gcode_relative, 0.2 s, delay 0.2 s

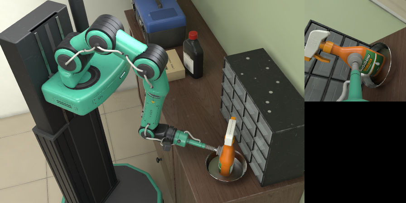R 545 104 108, 96 21 -17, -4 -50 -86, 0. Camera 833 -687 1185, -42 58 -70, 85 51 -8

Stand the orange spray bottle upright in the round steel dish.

G91 G1 X0.6 Y-0.3 Z3.0
